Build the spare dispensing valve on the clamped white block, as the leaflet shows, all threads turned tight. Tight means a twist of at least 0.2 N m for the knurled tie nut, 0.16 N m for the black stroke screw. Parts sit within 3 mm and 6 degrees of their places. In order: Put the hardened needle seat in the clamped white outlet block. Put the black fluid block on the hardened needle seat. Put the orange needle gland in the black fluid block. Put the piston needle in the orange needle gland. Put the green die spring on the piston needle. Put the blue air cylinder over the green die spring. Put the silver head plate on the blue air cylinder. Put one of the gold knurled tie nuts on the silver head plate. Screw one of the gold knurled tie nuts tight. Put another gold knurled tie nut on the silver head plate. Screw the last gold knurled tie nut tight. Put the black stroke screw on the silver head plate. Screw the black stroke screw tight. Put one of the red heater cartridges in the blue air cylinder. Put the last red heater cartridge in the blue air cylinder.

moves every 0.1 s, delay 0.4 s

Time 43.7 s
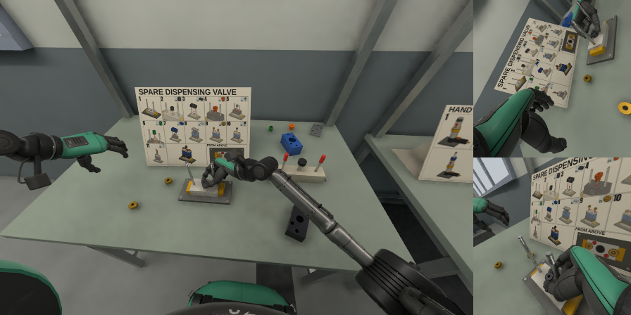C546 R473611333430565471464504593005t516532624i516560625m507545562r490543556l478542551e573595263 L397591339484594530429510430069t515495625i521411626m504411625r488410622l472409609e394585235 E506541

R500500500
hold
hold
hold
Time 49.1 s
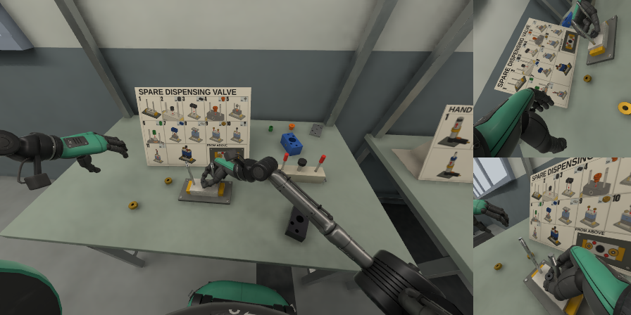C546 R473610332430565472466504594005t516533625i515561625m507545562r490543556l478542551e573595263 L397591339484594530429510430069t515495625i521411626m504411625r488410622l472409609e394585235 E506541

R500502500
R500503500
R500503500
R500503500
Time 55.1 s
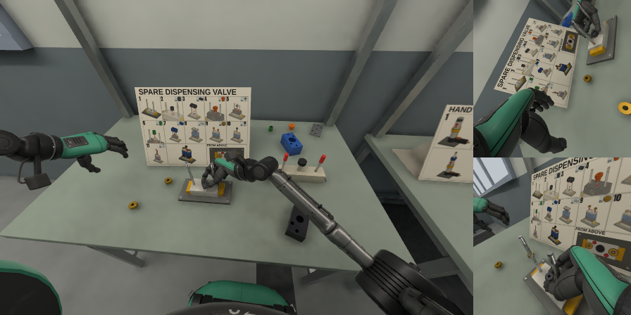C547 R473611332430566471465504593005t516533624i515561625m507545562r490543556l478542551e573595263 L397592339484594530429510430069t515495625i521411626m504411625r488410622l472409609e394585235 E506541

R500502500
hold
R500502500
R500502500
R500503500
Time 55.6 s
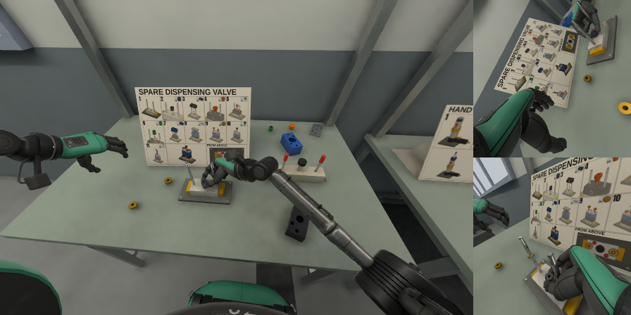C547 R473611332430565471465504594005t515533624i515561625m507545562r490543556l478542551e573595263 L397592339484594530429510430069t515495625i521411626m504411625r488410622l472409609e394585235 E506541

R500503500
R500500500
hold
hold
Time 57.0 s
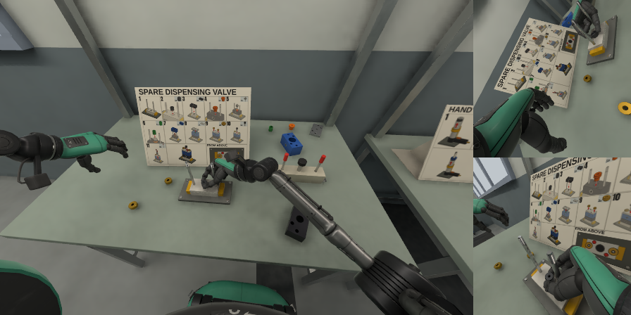C547 R473611332430565471466504594005t515533624i515561625m507545562r490543556l478542551e573595262 L397592339484594530429510430069t515495625i521411626m504411625r488410622l472409609e394585235 E506541

R501502502
R500502501
R500503501
R500503500
R500504500
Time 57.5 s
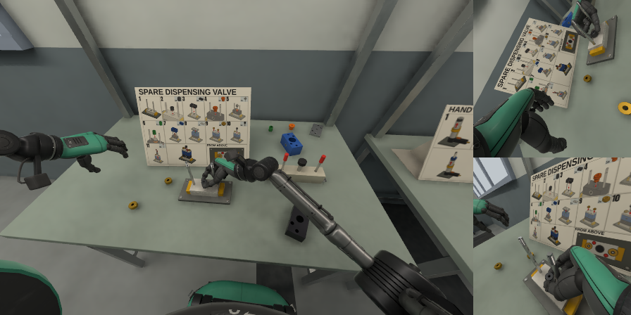C546 R473611332430565472466504594005t515533624i515561625m507545562r490543556l478542551e573595263 L397591339484594530429510430069t515495625i521411626m504411625r488410622l472409609e394585235 E506541

R500499501
hold
hold
hold
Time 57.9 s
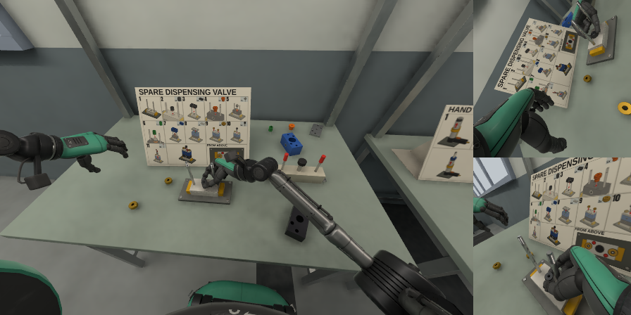C546 R473612333430566472466503594005t516532624i516560625m507545562r490543556l478542551e573595263 L397591339484594530429510430069t515495625i521411626m504411625r488410622l472409609e394585236 E506541

hold
hold
R500497501
R500495501
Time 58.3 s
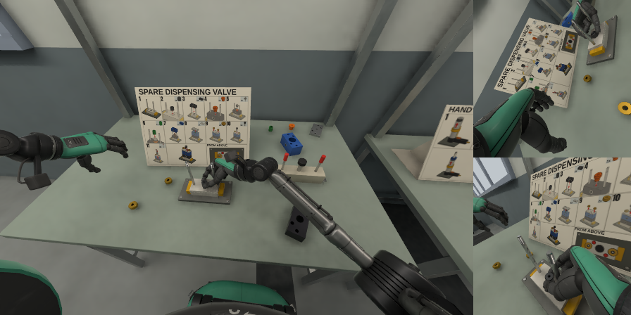C546 R473611333430566472466504594005t516532624i516560625m507545562r490543556l478542551e573595263 L397592339484594530429510430069t515495625i521411626m504411625r488410622l472409609e394585235 E506541

hold
R501497500
hold
hold
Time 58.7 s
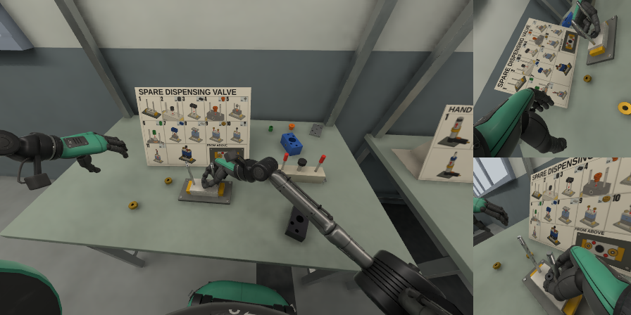C546 R473611333430566472466504594005t516532624i516560625m507545562r490543556l478542551e573595263 L397591339484594530429510430069t515495625i521411626m504411625r488410622l472409609e394585235 E506541

R500500500499502499500
R500500499499505500500
R500500499499505500500
R500500499499504500500
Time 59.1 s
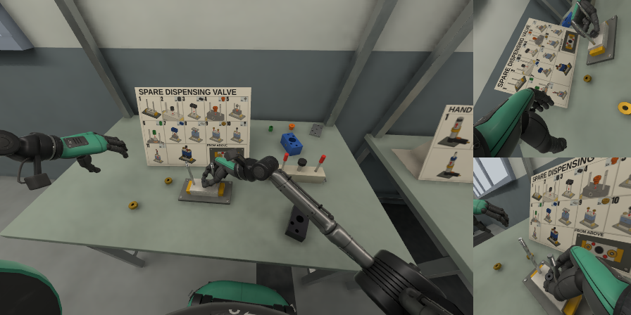C546 R473610333430566472466503594005t516533624i516560625m507545562r490543556l478542551e573595263 L397591339484594530429510430069t515495625i521411626m504411625r488410622l472409609e394585235 E506541

hold
hold
hold
R499500499
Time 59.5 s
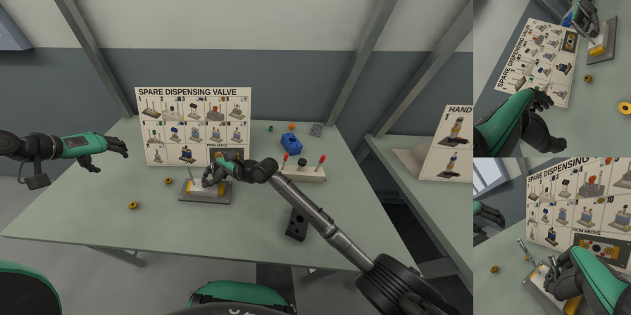C546 R473610333429566476471504596005t516533624i515560625m507545562r490543556l478542551e573596261 L397591339484594530429510430069t515495625i521411626m504411625r488410622l472409609e394585235 E506541

R499502499501500501500
R500503499
R500503500
R500502500
R500503500
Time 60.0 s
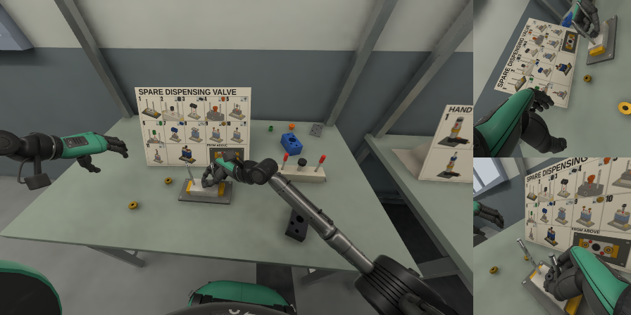C546 R473610332428566476472505596005t516533624i515560625m507545562r490543556l478542551e573596261 L397592339484594530429510430069t515495625i521411626m504411625r488410622l472409609e394585235 E506541

R500504500
R500500500
Rt500517495
hold
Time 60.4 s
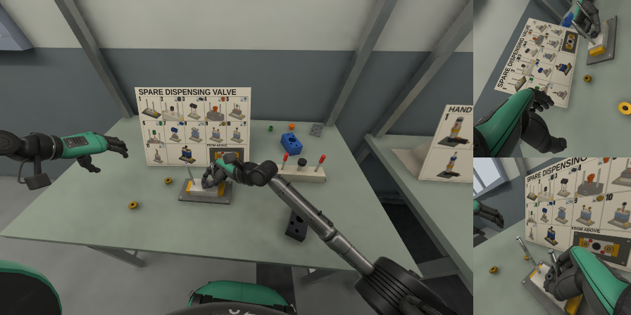C546 R473611332428565477472504596005t516533624i516560625m507545562r490543556l478542551e573597260 L397591339484594530429510430069t515495625i521411626m504411625r488410622l472409609e394585235 E506541

hold
hold
Rt501518494
Rt501517494i503484494
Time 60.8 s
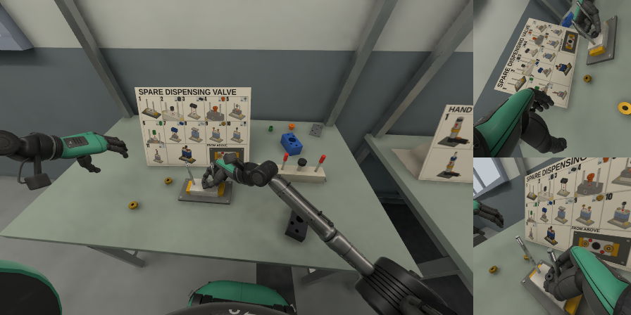C547 R473612332428565477472504596005t515532625i516560625m507545562r490543556l478542551e573597260 L397592339484594530429510430069t515495625i521411626m504411625r488410622l472409609e394585235 E506541

Rt500508498i501492498
Rt500499500i500501500
hold
Rt500499500i500502500
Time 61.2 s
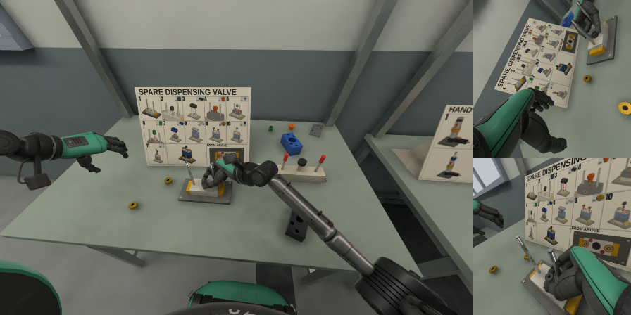C546 R473612332428565477472504596005t515532625i516560625m507545562r490543556l478542551e573597260 L397591339484594530429510430069t515495625i521411626m504411625r488410622l472409609e394585235 E506541

Rt500498500i500502500
Rt500497500i500503500
Rt500494500i499506500m500500502r500500503l500499501
Rt500496500m500499507r500499504l501498505
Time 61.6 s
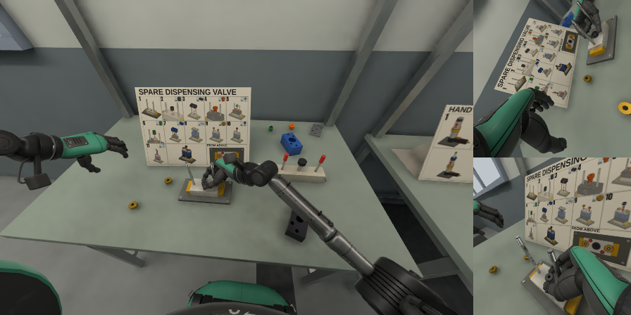C546 R473612332428565477472504596008t515530625i515562625m507545562r490543556l478542551e573597260 L397591339484594530429510430069t515495625i521411626m504411625r488410622l472409609e394585235 E506541

Rm499499509r500496505l500499504
Ri500503500m499499507r500498505l500499503
Rm500500505r500501504l501498503
Ri500502500m500500502r500501503l501499503
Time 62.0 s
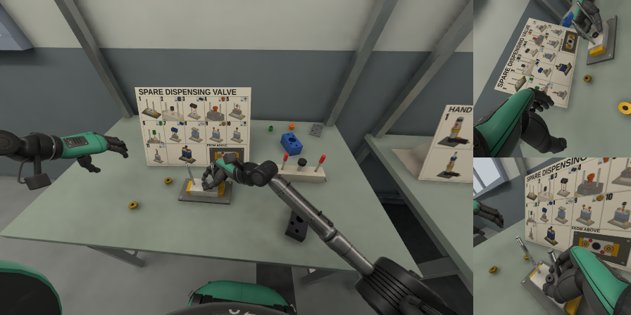C546 R473612332428565477472504596015t515526625i515566625m507544564r490543558l478541552e573597260 L397591339484594530429510430069t515495625i521411626m504411625r488410622l472409609e394585235 E506541

Rm500500502r500500502l501499502
Rl500500502
R500501500r500499501
Rm500501501
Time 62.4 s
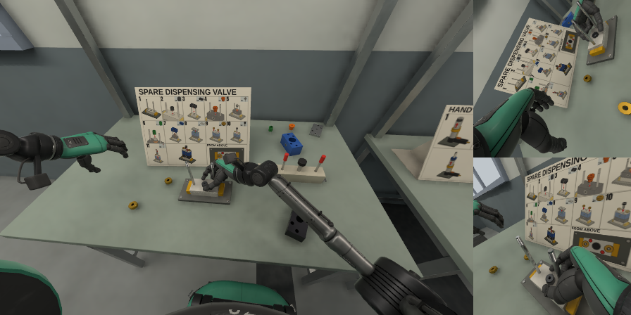C546 R473612332428565477472504596017t515525625i515569625m506543573r490541564l479539557e573597260 L397592339484594530429510430069t515495625i521411626m504411625r488410622l472409609e394585235 E506541

Ri499500500l500501501
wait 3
R500501499500499500500
Ri499500501
hold
Ri499499500
R499499500499501499500
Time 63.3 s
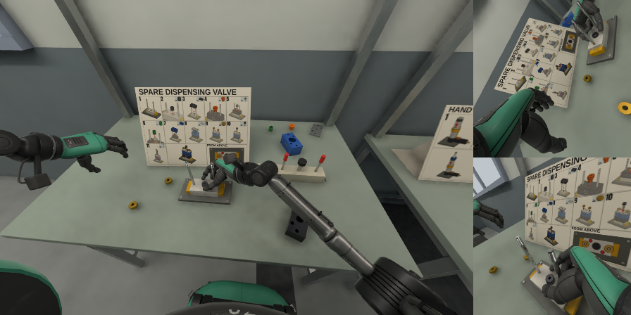C546 R473612332428565477472503596017t515525625i515570625m506544574r490540566l478539560e573597260 L397592339484594530429510430069t515495625i521411626m504411625r488410622l472409609e394585235 E506541

R500489500
R500475500i500499500
R500459500
R500448500
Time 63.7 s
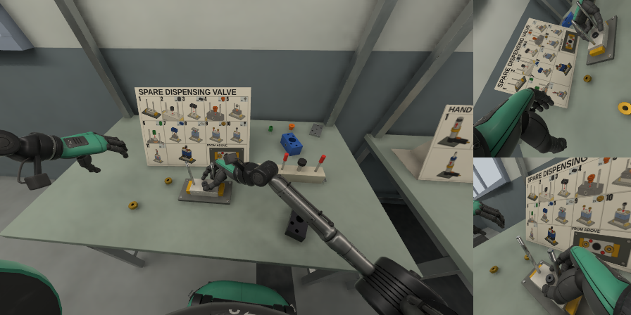C546 R473611332428565477472503596017t515525625i515570626m506544574r490540566l478539560e573597260 L397591339484594530429510430069t515495625i521411626m504411625r488410622l472409609e394585235 E506541

R500442501
R501443500501499499500
R506452497505498496500
R512464494508498492500
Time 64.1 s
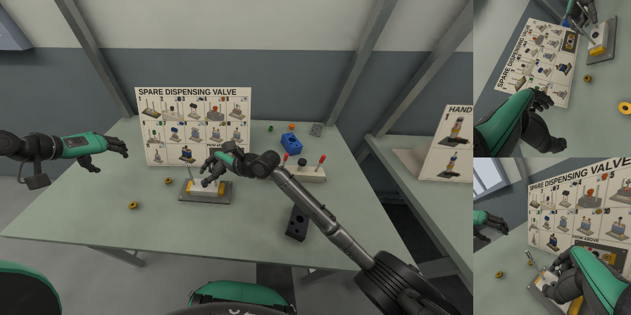C546 R473600332428565477473504596017t515525625i515569626m506544574r490540566l478539560e573595262 L397591339484594530429510430069t515495625i521411626m504411625r488410622l472409609e394585235 E506541

R516479492511497489500
R519491491513496487500
R519499491514496486500
R519500491514496486500
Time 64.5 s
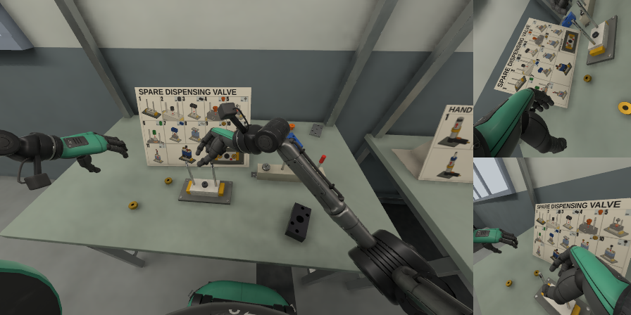C547 R475578332431569479471501596017t515525625i515569626m506544574r490540566l478539560e572590271 L397592339484594530429510430069t515495625i521411626m504411625r488410622l472409609e394585235 E506541

R519501490513496486500
R520501490513496486500
R521502489513496486500
R522503489513495486500
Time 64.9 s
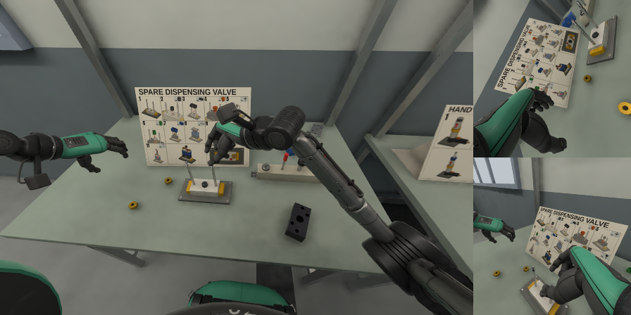C546 R483575329446583491466488593017t515525625i515569626m506544574r490540566l478539560e578586274 L397592339484594530429510430069t515495625i521411626m504411625r488410622l472409609e394585235 E506541

R525505488512494486500
R528506487511493486500
R533508485510491486500
R538511484508489486500e540482475
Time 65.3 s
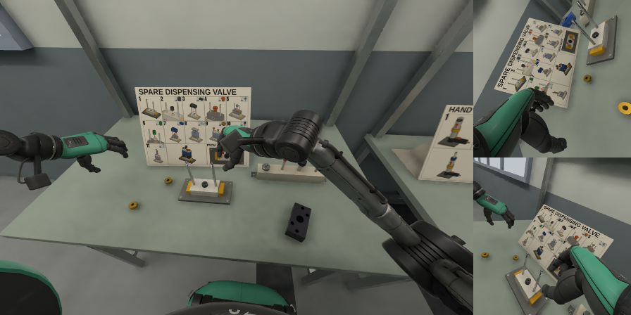C546 R492576325463593505458478588017t515525625i515569626m506544574r490540566l478539560e586583273 L397592339484594530429510430069t515495625i521411626m504411625r488410622l472409609e394585235 E506541

R544515483503487488500e546476467
R548519482498485489500
R550522481495483491500
R550522481493483492500
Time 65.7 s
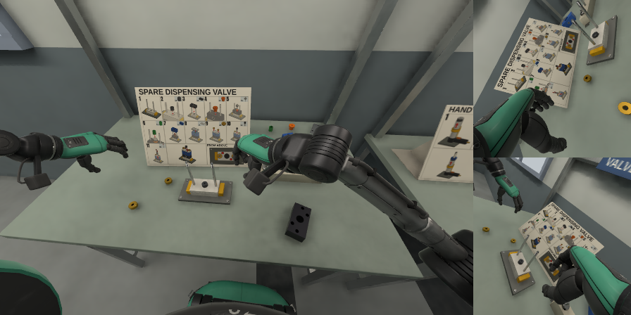C547 R506579320481597518443475579017t515525625i515569626m506544574r490540566l478539560e598579267 L397592339484594530429510430069t515495625i521411626m504411625r488410622l472409609e394585235 E506541

R550521482491484493500
R548522483491485493500
R540527486493487494500
R529531490495490496500
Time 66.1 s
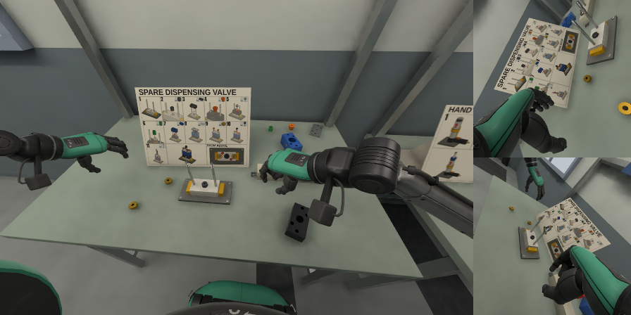C546 R526587313492599513425486564017t515525625i515569626m506544574r490540566l478539560e616567252 L397592339484594530429510430069t515495625i521411626m504411625r488410622l472409609e394585235 E506541

R516528495497495498500
R506521498498498499500
R501511499
hold
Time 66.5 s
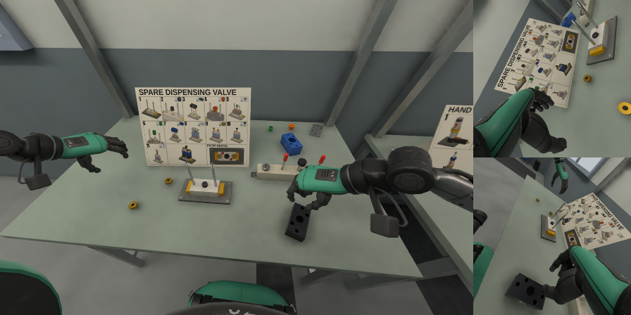C546 R544598306500600502413499549017t515525625i515569626m506544574r490540566l478539560e626552238 L397592339484594530429510430069t515495625i521411626m504411625r488410622l472409609e394585235 E506541

R500500500
hold
hold
Rt500496501i500506501m500500504r500500502
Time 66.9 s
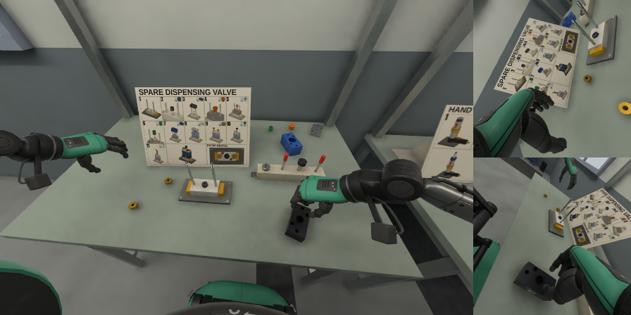C546 R547605305501600500411501546017t515525625i515569626m506544574r490540566l478539560e627552236 L397592339484594530429510430069t515495625i521411626m504411625r488410622l472409609e394585235 E506541

Rt500484502i501517502m499504522r500497513l501498506
Rt500472500i504528500m497526543r498514542l501502528
Rt501471497i505525498m496549542r497543553l497527546
Rt501479496i505518496m499556524r498567536l492556537
Ri503509498m501531507l493560511
Rm501516500r500522500l498533496
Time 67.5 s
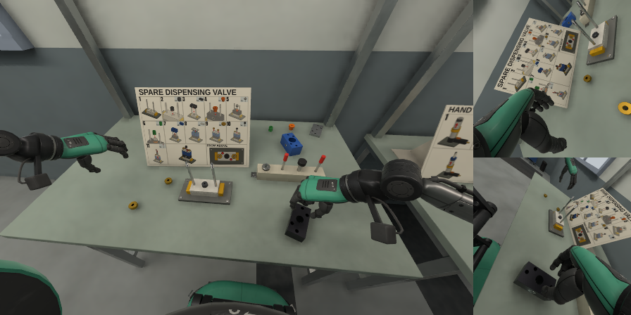C546 R547605305502600500411501546027t515519626i515577627m506543583r490539570l479538562e627552236 L397592339484594530429510430069t515495625i521411626m504411625r488410622l472409609e394585235 E506541

Rm500507500r500508499l500512495
Rm500505500l500506497
hold
hold
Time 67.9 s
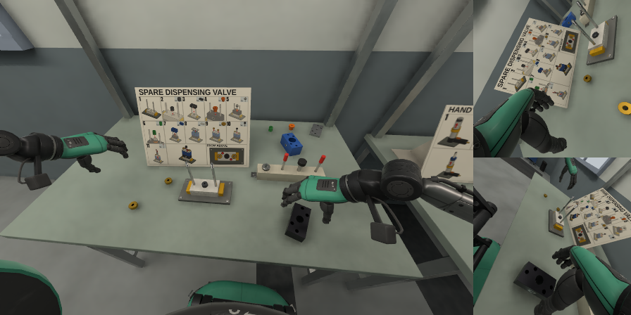C546 R547605305502600500411501546096t515489623i521604624m504600625r488599623l472590609e627552236 L397592339484594530429510430069t515495625i521411626m504411625r488410622l472409609e394585235 E506541

hold
hold
hold
hold
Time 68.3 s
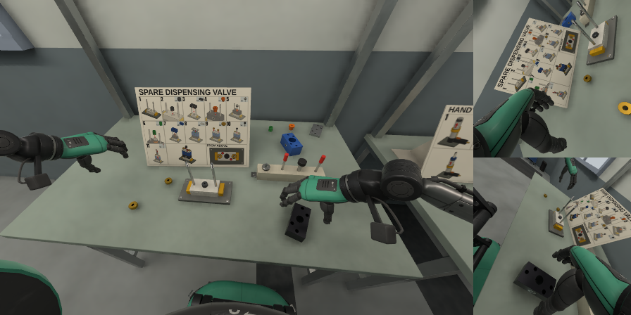C546 R547605305501600500411501546096t515488623i521605624m504606625r487607622l472604603e627552236 L397592339484594530429510430069t515495625i521411626m504411625r488410622l472409609e394585235 E506541

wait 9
R500507500t500504501i500499500m500499500r500499500l500499500
R500515500t500510502i500495501m500495500r500495500l500497502
R500520500i500495501
R500520500t499507501m500495500r500497499
R500518500t499504500m500495500r500497499l500497501
R500515500t500503500m500495500r500496500l500497502
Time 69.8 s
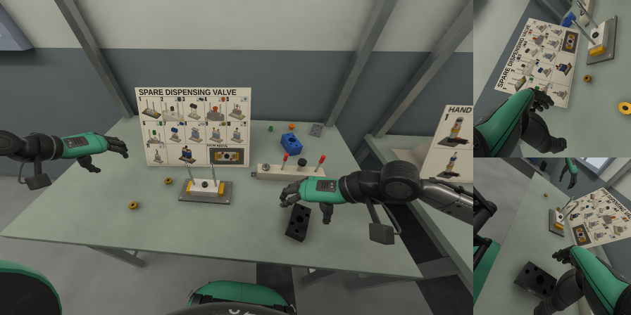C546 R547607305501600500411501546096t515490623i521603625m504606625r488606622l472603603e627552236 L397592339484594530429510430069t515495625i521411626m504411625r488410622l472409609e394585235 E506541

R500508500501501500500t500503500i500504498m500495500r500494500l500499501
R500502500t500504500i500504498m500495500r500494500l500501500
Ri500509498m500495500r500495500l501498501
Rt500503500m500495500r500495500l501496502
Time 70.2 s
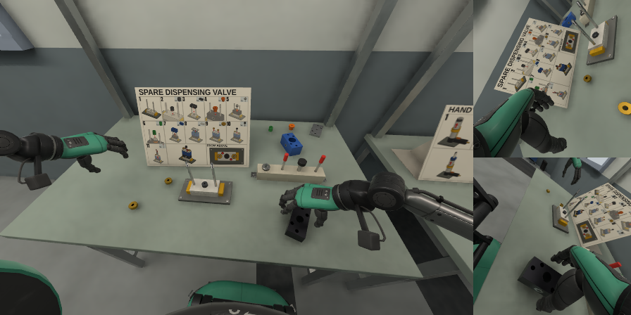C546 R547615305502600500411502546083t515499625i521595627m504598625r488600621l472600605e626555236 L397592339484594530429510430069t515495625i521411626m504411625r488410622l472409609e394585235 E506541

Rt500503500m500495500r500495500
Rt500503500m500495500r500495500l500496502
Rt500503500m500495500r500495500l500496502
Rt500503500m500495500r500495500l500496502
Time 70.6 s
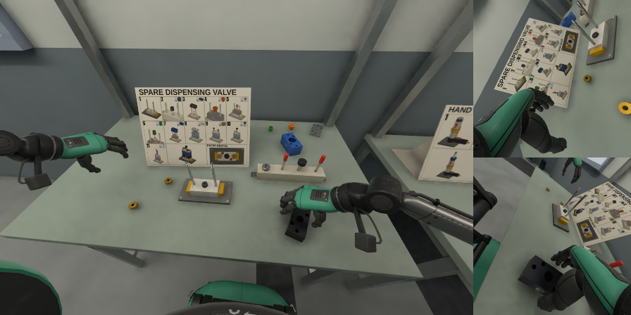C546 R547616305501600500412501547077t515503625i521599626m504592625r488593621l472598605e625556236 L397592339484594530429510430069t515495625i521411626m504411625r488410622l472409609e394585235 E506541

Rt500503500m500495500r500495500l500496501
Rt500503500m500495500r500495500l500496501
Rt500503500m500495500r500495500l500496500
Rt500503500m500495500r500495500l499499499
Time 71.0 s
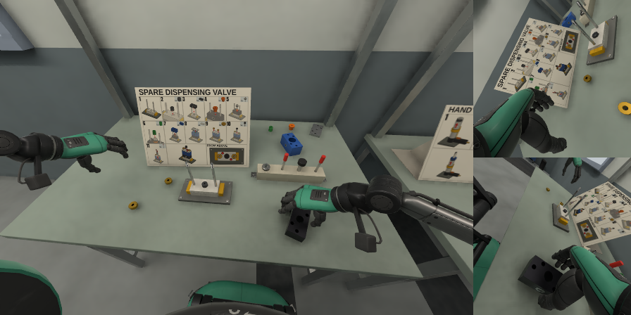C546 R547616305502600500412501547072t515507625i521602625m504586625r488587621l472593608e625556236 L397592339484594530429510430069t515495625i521411626m504411625r488410622l472409609e394585235 E506541

Rt500503500m500495500r500495500l499501499
Rt500503500m500495500r500495500l499503498
Rt500503500m500499500r500495500l499503498
Rt500503500r500495500l499504498
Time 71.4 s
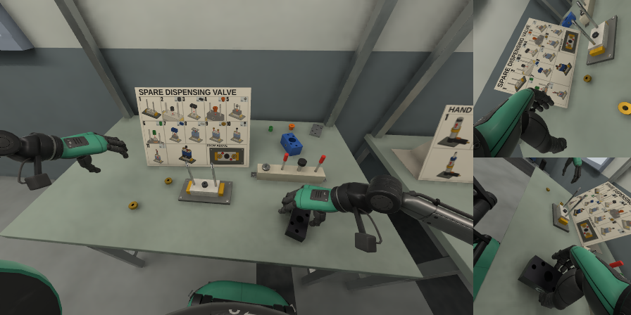C546 R547616305502600500412501547066t515510625i521602625m504579625r488580621l473584611e625556236 L397592339484594530429510430069t515495625i521411626m504411625r488410622l472409609e394585235 E506541

Rt500505499i500499500m500498499r500509500l499508498
Rt501517497i500492502m500494498
Rt502528494i500487503m500491498l499505499
R500500500t502529494i500489502m500490498l500501500
Rt501526494i500491501m501484497r500496500
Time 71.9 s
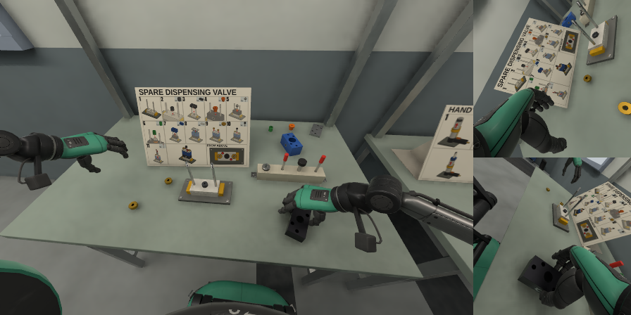C546 R547616305502600500412501547062t515513625i521602625m504576626r488575622l473582611e625556236 L397592339484594530429510430069t515495625i521411626m504411625r488410622l472409609e394585235 E506541

Rt499522494i500494500m501480495
Ri500496499m501478494r500496500
Rt498523493i500496499m501476493r500495499
Rt498524493
